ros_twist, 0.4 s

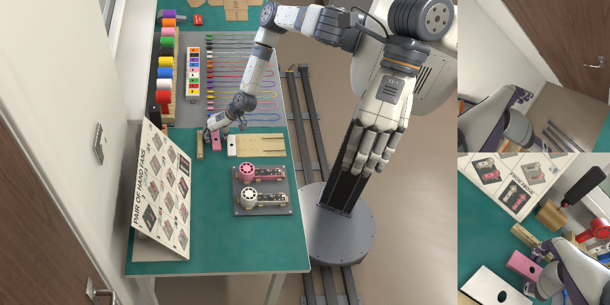R 153 -557 16, 1 -2 -100, 52 -86 3, 43, tips 15 18 124, 24 76 125, 6 76 125, -10 40 66, -21 39 60. L 597 -68 774, 0 0 -100, -100 0 0, 96, tips 15 12 123, 21 -106 124, 4 -106 125, -13 -107 122, -28 -104 102. Base. Camera 1110 -102 1342, -55 -23 -80, -41 91 2

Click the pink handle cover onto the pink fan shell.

right_twist: {linear: {x: 0.000, y: 0.000, z: 0.000}, angular: {x: 0.00, y: 0.00, z: 0.00}}
right_gripper: {position: 0.034}
right_thumb: {thumb_x: 0.000, thumb_y: 0.011, thumb_z: 0.000}
right_index: {index_x: 0.000, index_y: -0.013, index_z: 0.000}
right_middle: {middle_x: 0.000, middle_y: -0.010, middle_z: 0.000}
right_ring: {ring_x: 0.000, ring_y: 0.000, ring_z: 0.000}
right_little: {little_x: 0.000, little_y: 0.000, little_z: 0.000}
left_twist: {linear: {x: 0.000, y: 0.000, z: 0.000}, angular: {x: 0.00, y: 0.00, z: 0.00}}
left_gripper: {position: 0.096}
left_thumb: {thumb_x: 0.000, thumb_y: 0.000, thumb_z: 0.000}
left_index: {index_x: 0.000, index_y: 0.000, index_z: 0.000}
left_middle: {middle_x: 0.000, middle_y: 0.000, middle_z: 0.000}
left_ring: {ring_x: 0.000, ring_y: 0.000, ring_z: 0.000}
left_little: {little_x: 0.000, little_y: 0.000, little_z: 0.000}
cmd_vel: {linear: {x: 0.000, y: 0.000}, angular: {z: 0.000}}
